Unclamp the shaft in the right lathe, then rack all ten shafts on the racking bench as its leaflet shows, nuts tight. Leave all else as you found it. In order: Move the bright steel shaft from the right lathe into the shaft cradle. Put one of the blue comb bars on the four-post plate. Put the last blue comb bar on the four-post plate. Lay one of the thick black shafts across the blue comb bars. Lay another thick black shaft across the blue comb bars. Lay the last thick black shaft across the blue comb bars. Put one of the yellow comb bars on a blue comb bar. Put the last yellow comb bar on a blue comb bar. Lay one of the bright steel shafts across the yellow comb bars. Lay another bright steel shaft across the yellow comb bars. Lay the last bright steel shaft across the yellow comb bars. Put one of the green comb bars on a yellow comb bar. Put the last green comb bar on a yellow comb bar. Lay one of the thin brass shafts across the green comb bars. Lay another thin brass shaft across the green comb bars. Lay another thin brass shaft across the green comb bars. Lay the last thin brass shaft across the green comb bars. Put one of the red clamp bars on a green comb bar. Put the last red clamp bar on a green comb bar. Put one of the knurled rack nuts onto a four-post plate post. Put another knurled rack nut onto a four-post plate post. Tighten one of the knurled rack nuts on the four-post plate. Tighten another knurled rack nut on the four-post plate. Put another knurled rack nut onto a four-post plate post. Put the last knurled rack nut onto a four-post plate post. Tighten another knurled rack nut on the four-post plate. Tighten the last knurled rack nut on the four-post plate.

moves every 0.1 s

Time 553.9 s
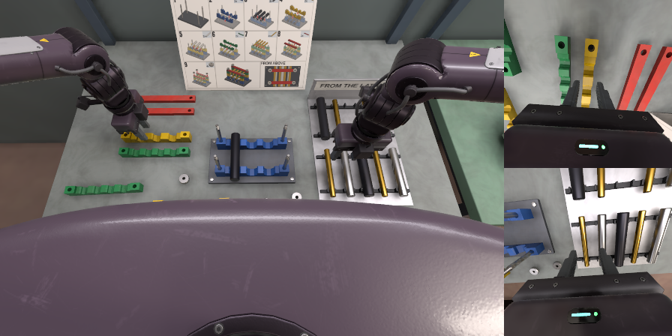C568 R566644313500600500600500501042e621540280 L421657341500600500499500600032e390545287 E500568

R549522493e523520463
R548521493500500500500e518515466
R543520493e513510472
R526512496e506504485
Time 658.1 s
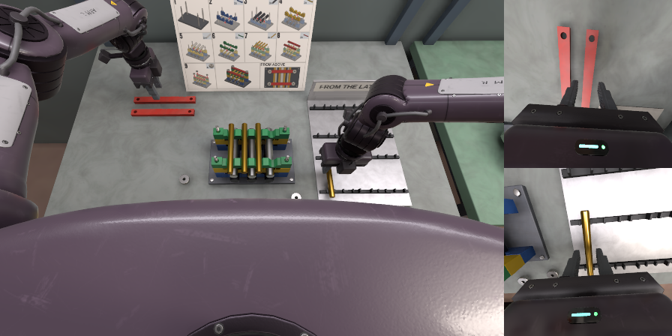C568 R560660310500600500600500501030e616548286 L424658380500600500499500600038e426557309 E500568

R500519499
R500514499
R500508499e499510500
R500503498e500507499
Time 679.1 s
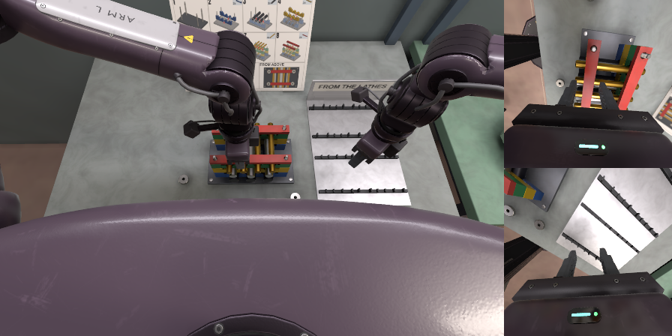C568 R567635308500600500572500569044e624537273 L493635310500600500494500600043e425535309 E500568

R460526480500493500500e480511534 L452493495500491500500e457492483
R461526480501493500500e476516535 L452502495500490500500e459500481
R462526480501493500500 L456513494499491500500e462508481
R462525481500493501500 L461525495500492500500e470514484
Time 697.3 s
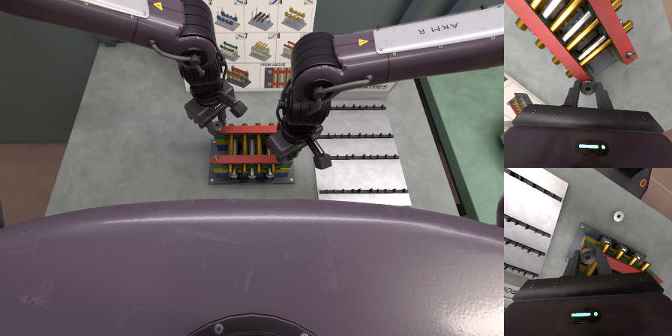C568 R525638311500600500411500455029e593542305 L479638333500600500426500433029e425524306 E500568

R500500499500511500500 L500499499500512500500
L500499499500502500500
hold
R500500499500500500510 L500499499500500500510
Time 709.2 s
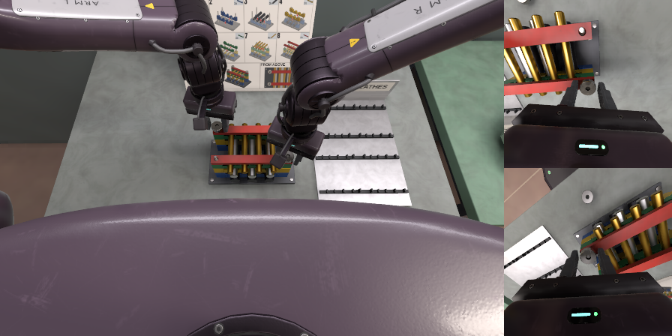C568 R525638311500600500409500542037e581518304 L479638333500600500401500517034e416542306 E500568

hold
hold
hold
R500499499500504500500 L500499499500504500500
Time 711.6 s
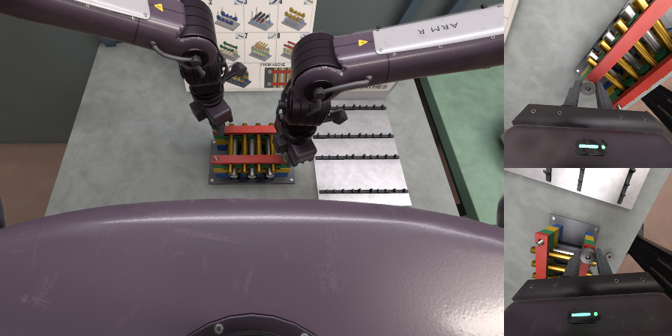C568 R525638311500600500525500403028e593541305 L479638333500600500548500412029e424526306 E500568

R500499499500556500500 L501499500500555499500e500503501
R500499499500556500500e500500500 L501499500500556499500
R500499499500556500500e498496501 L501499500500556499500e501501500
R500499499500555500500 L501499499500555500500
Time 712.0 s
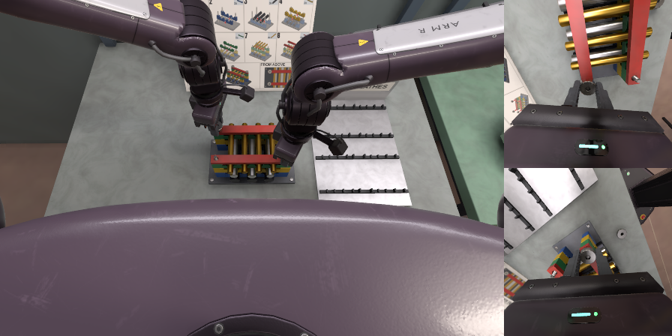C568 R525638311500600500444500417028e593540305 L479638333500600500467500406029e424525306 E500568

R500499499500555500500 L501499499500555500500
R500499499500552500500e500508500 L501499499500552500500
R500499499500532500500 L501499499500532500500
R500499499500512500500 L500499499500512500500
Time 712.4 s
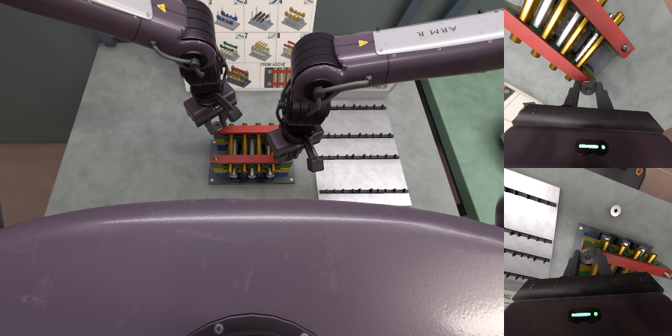C568 R525638311500600500407500463028e593543305 L479638333500600500419500441029e427521306 E500568

hold
hold
R500499499500499500510 L500499499500499500510
R500499499500499500509 L500499499500499500508
hold
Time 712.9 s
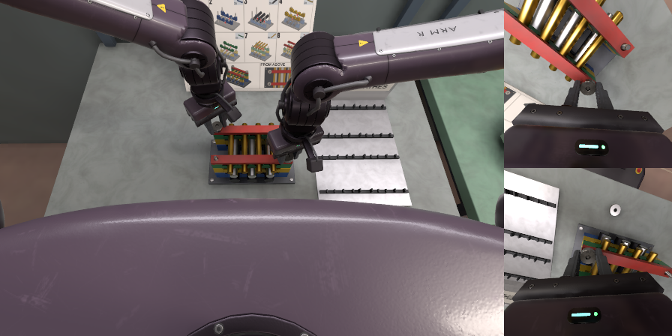C568 R525638311500600500407500464028e593543305 L479638333500600500419500441035e427521306 E500568

hold
hold
hold
R500499498500496500500 L500500498500497500500
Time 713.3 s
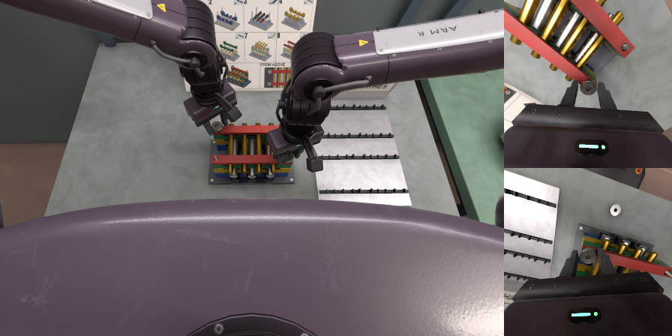C568 R525638311500600500407500464037e593543305 L479638333500600500419500441037e427521306 E500568

R500499499500477500500 L500500498500477500500
R500499499500456500500 L500499499500456500500
R500499499500447500500e497489501 L499499499500446500500
R500500499500445500500 L499500499500444500500
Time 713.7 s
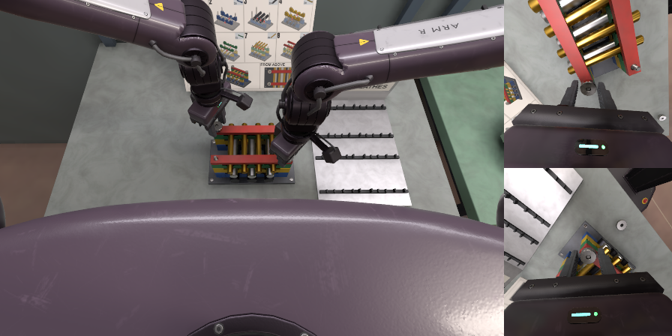C568 R525638311500600500439500420037e593541305 L479638333500600500462500407037e424525306 E500568

R499499499500444500500 L500500499500444500500
R499499498500444500500e496490501 L500499499500445500500
R500499499500444500500 L500499499500445500500
R500500499500445500500e495489501 L500499499500445501500
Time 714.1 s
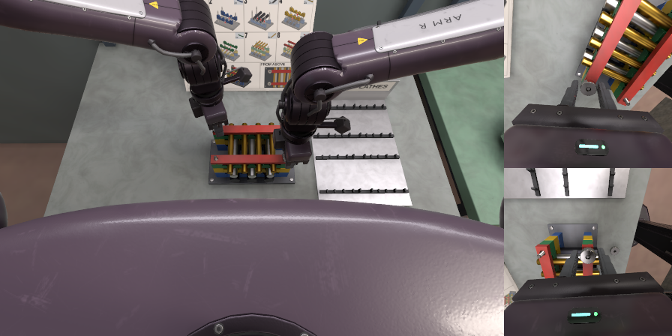C568 R525638311500600500520500402037e591536305 L479638333501600500544499410037e419532306 E500568

R500500499500445500500 L500499498500445501500
R500499499500444500500 L500500499500444500500
R500499499500444500500e493488501 L500500499500444500500
R500499498500445501500 L500499499500445500500
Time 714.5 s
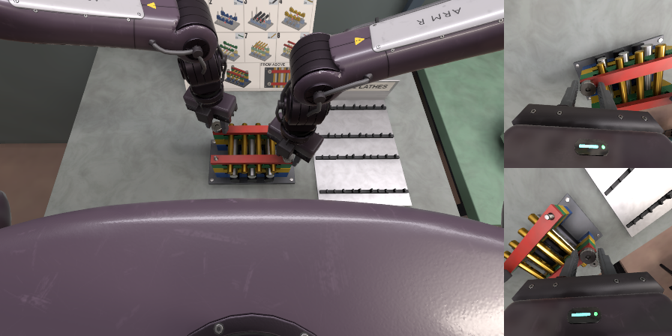C568 R525638311500600499586499450037e588531305 L479638333500600500596500473037e417538306 E500568

R500499498500445501500 L500499499500445500500
R500499499500445500500e492488500 L500500498500444501500e501503501
R500500499500444500500 L500499498500444501500e502498501
R500499499500444500500 L500499499500445500500e503500501
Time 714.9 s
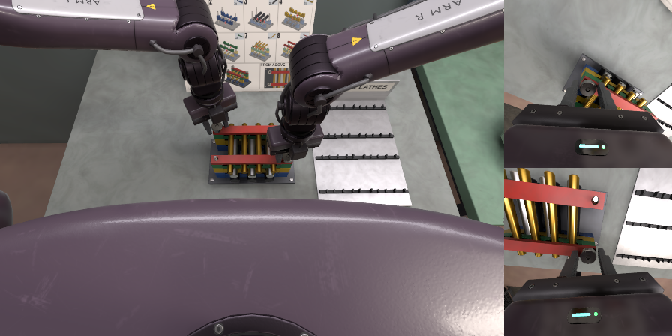C568 R525638311500600499595500531037e585526305 L479638333500600500584500554037e416541306 E500568

R500499499500445501500 L500500499500445500500e503498501
R500499499500445501500 L500499499500445500500
R501500499500444500500 L501499498500444500500e503500501
R500499499500444500500e497499501 L500499499500444500500
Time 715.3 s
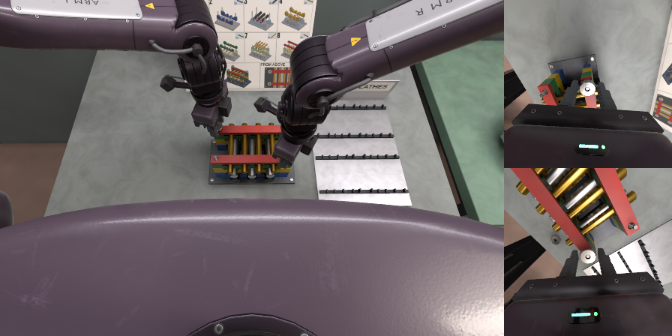C568 R525638311500600499540500592037e582521304 L479638333500600500515500599037e416541306 E500568

R500499499500445500500 L500499499500445500500e503498501
R500500499500445501500e502503500 L500500499499444500500e502500501
R500500499500444501500 L501499499500444500500e502502501
R500499499500444500500e501503501 L500499499500445500500e501500501
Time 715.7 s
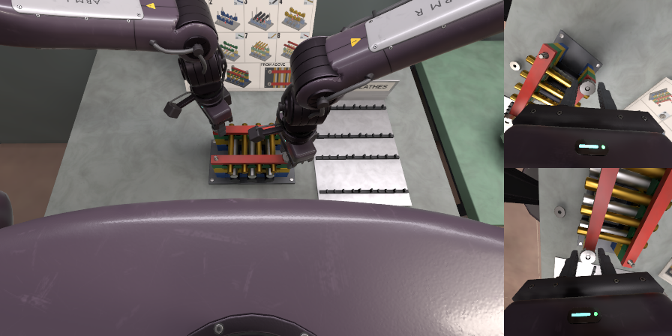C568 R525638311500600500458500591037e582520304 L479638333500600500436500577037e416541306 E500568

R500499499500445500500 L500499498500445500500
R500500499500449500500 L500500498500448500500
R500499499500468500500 L499500499500468500500e499507500
R500499499500488500500 L499499499500489500500
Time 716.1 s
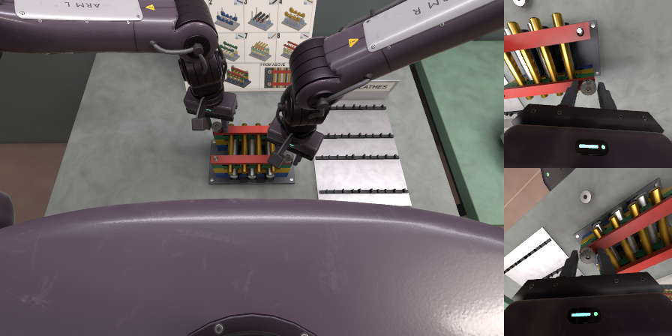C568 R525638311500600500410500544037e581519304 L479638333500600500402500519037e416543306 E500568

hold
L501499499500500500500
R500499499500501500463 L501499499500500500463
L500499499
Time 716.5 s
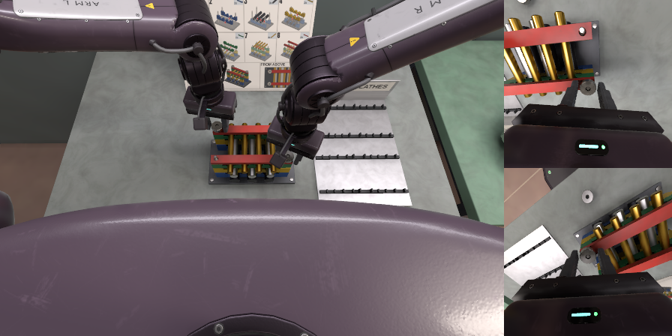C568 R525638311500600500409500542037e581519304 L479638333500600500401500517037e416543306 E500568

hold
R500500498
hold
hold
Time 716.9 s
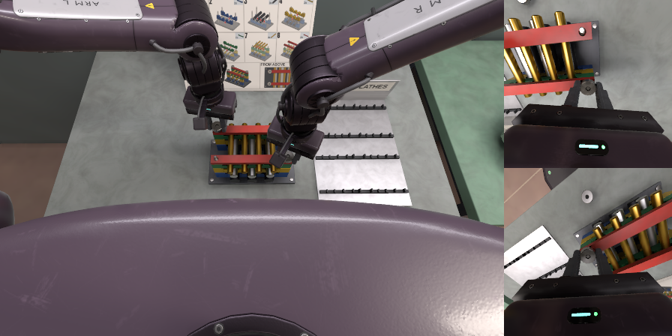C568 R525638311500600499409500542029e581519304 L479638333500600500401500517028e416543306 E500568

R500500499500504500500 L500500499500504500500
R500500499500523500500 L500500499500523500500
R500500499500544500500 L500500499500544500500e506490502
R500500499500554500500 L500500499500554500500
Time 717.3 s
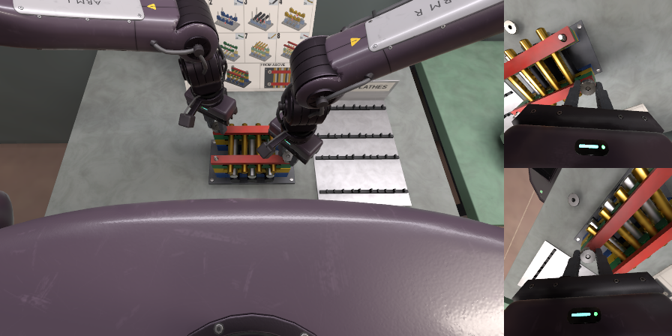C568 R525638311500600499437500577029e583522305 L479638333500600500419500558028e416541307 E500568

R500500499500555500500 L500500499500556500500
R500500499500556500500 L500499499500556500500e507487501
R500500499500556500500 L500499499500555500500
R500500499500555499500 L499499499500555500500
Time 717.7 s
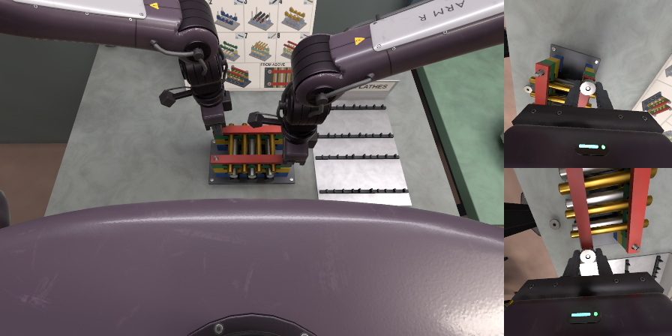C568 R525638311500600500516500599029e587528305 L479638333500600500490500599028e419535307 E500568

R500500499500555499500e504510501 L499499499500555499500e508487501
R500500499500556500500 L499499500500556499500
R500500499500556500500 L499499500501556500500
R500500499500555500500 L499499500501555500500
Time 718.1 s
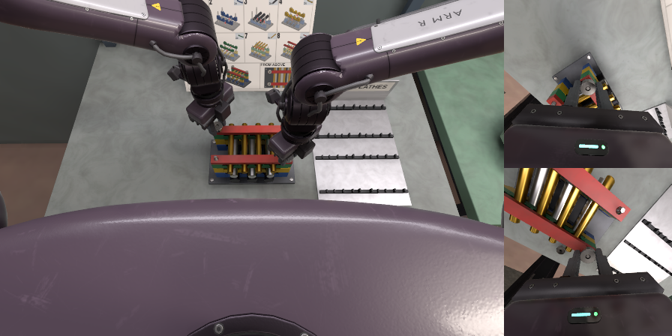C568 R525638311500600500584500554029e590533305 L479638333500600499567500574028e421530307 E500568

R500500499500555499500e503509500 L500499500501555500500e511485500
R500499499500556499500 L500499500501556500500e507491500
R500499499500556499500 L500499500501556500500
R500499499500556499500 L500499500501555499500e500501500
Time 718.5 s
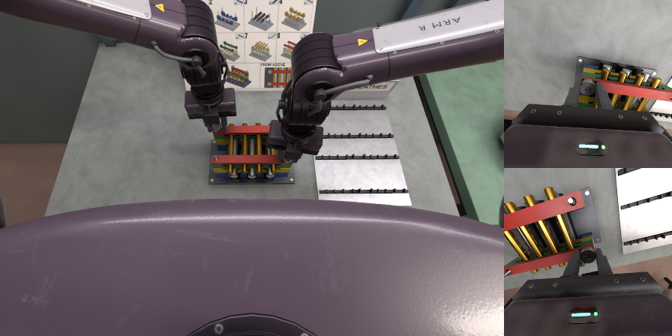C568 R525638311500600500596500473029e592538305 L479638333500600499600500499028e424525306 E500568

R500499499500555499500 L500499500501555499500
R500499499500555499500e502509500 L500499500501556499500e501503501
R500499499500556499500e500504500 L500499500501556499500e500503501
R500499499500556500500e498497501 L500499500500556499500e501503501
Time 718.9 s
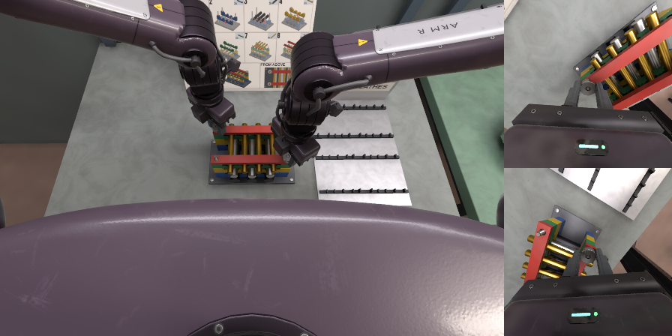C568 R525638311500600500545500411029e593541305 L479638333500600500567500425029e424525306 E500568

R500499499500557500500 L500499500500557500500e500503501
R500499499500557500500 L500499499501557500500
R500499499500557500500e499499500 L499499499500557500500e500502501
R500500499500557500500e496495501 L500499499500557500500
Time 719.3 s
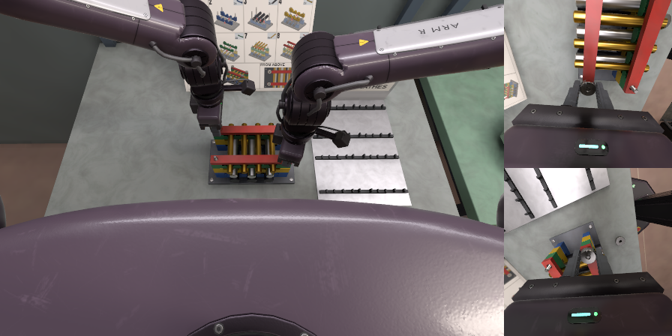C568 R525638311500600500463500407029e593541305 L479638333500600500488500401030e423526306 E500568

R499500499500557499500 L499499500500557499500e502502501
R500500499500557500500 L499499500500556500500
R500500499500553500500 L500500499500553500500
R500500499500533500500 L501499499500534500500
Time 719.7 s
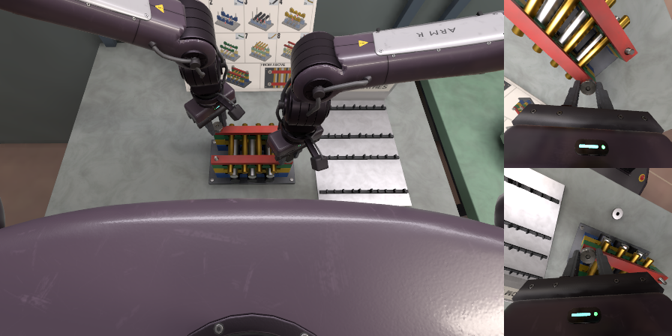C568 R525638311500600500409500459030e594544305 L479638333500600500422500438029e425523306 E500568

R500499499500513500500 L500499499500512500500
hold
hold
R500499499500500500515 L500499499500501500516
hold
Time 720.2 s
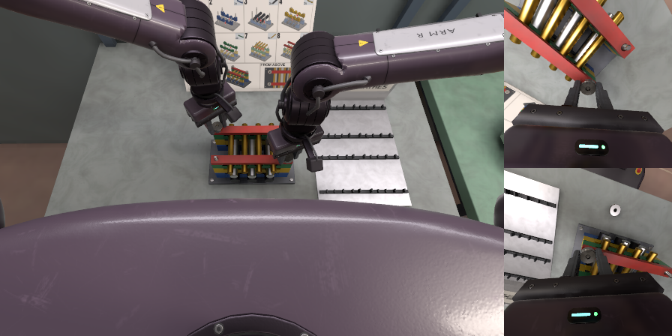C568 R525638311500600500407500464029e594545304 L479638333500600500420500440029e426523306 E500568

hold
hold
hold
hold
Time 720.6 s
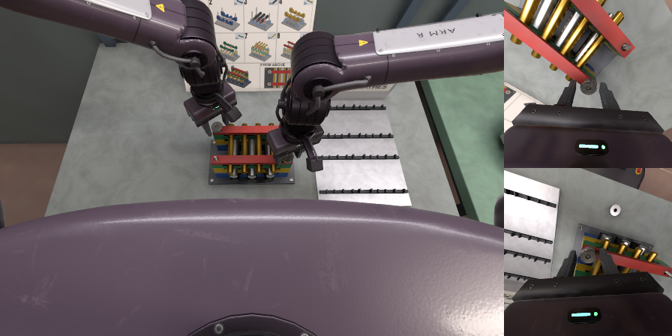C568 R525638311500600500407500464044e594545304 L479638333500600500419500441045e426523306 E500568

R500498498500499500500e497494501 L499497498
R498488496500492500500e496480501 L496484496500497500500e492494495
R496480493500482500500e496475500 L490472492500492500500
R494484488500468500500e496481500 L475478483500480500500
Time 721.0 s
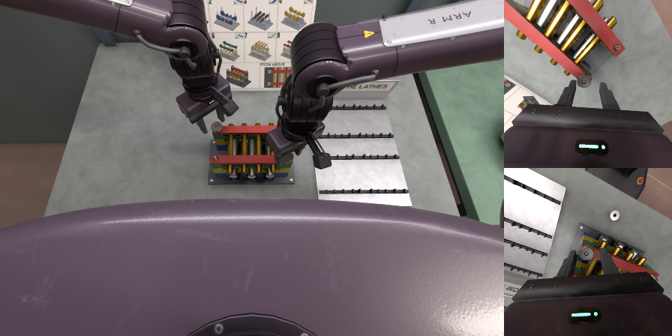C568 R524632309500600500416500446044e592537304 L476630331500600500425500434045e421519303 E500568

R493492486500456500500 L463491475500468500500
R492498485500451500500 L457503472500463500500e451517480
R491500485500451500500 L457508473500463500500e451528478
R492501486500451500500 L458513473500463500500e455528474
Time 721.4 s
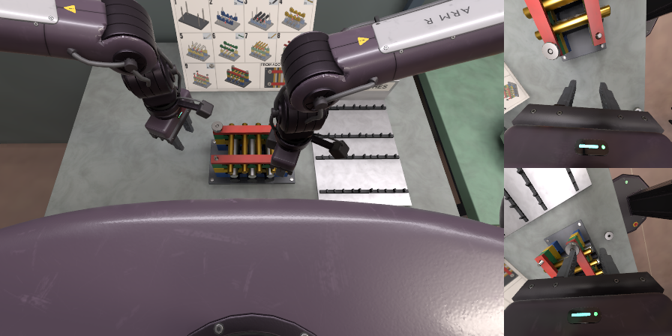C568 R521632303500600500474500404044e589533306 L458632320501600500472500404045e401525294 E500568

R493502486500450500500 L459516473500464500500e458530469
R494505484500450500500 L460516473499465500500e462530465
R493509484500451500500 L461516473499465501500e467525463
R493514485500450500500e486508506 L461516473500465501500e469526458
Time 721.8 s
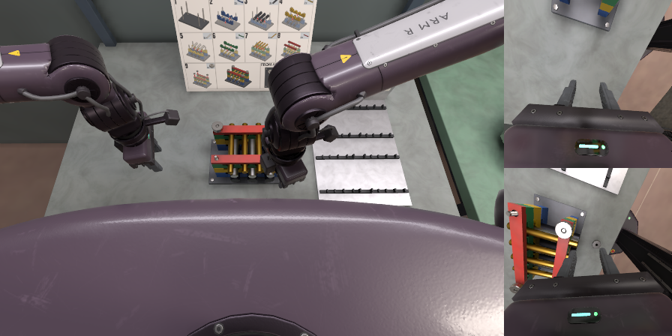C568 R518635297501600500547500412044e583531308 L440639308500600500526500403045e384537278 E500568

R494519485500450501500e485512506 L460516474500465501500
R494528484500451501500 L460517474500465500500
R493536484500451500500 L461517473500465500500
R493542484500452500500 L462516473500465500500
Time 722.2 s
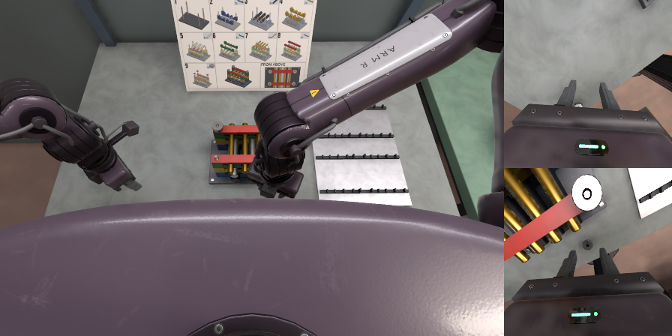C568 R515649290501600499595499468044e574538311 L422647297501600500572499430045e373546254 E500568

R494541486500456501500e473521506 L461516474500465501500
R498526492500473501500e483511503 L460516474500465501500
R501508497500490501500 L461516474500465500500e500502455
L462517474500465500500e504498462
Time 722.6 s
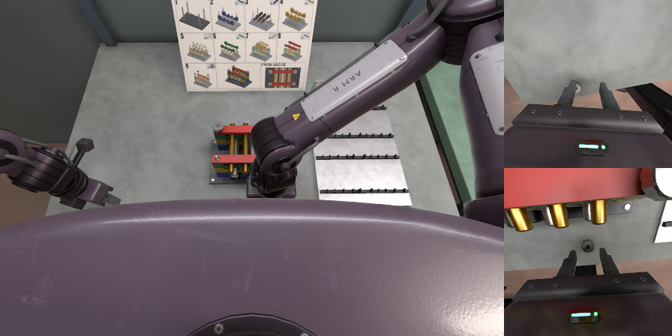C568 R514658288500600499600500502044e567544313 L405655286501600500597499477045e373550231 E500568

L465516476500468501500e505499469
L479509486500481501500
L493502495500494500500
hold
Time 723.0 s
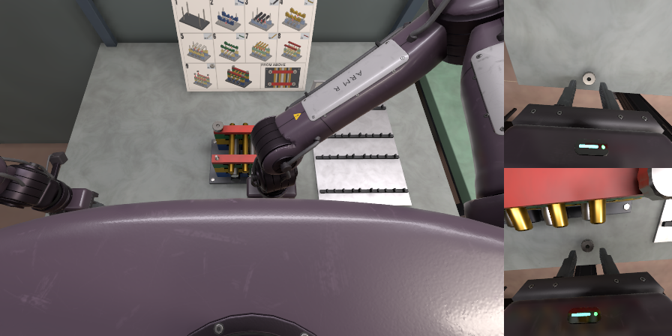C568 R514658288500600499600500501044e567544313 L397659281501600500600499501045e374550222 E500568

L502499500
R501501499 L502501499
R500508499 L501508498
R499516499 L501515499e497496519
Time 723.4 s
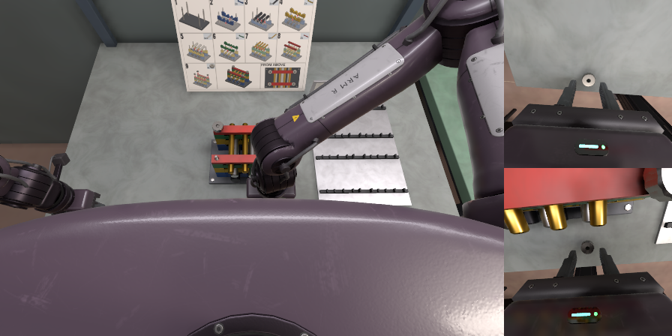C568 R513661288500600499600500501044e567545314 L397661281500600500600500501045e373550223 E500568

R500519499 L501519499e496495521
R501519500 L501518500e497498520
R501514499 L502513500
R501509498e502512499 L502508498
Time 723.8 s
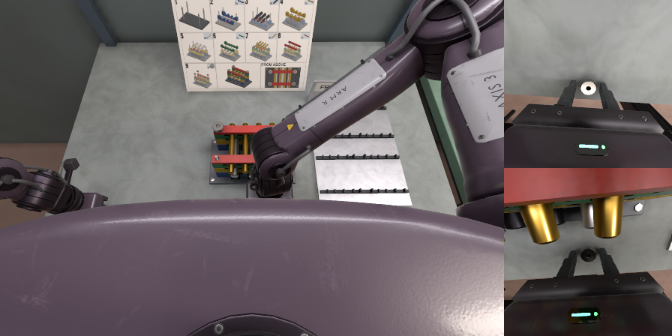C568 R513668288500600499600500501044e565550313 L397668281501600500600499501045e372548231 E500568

Re504509499 L501503498
hold
hold
hold
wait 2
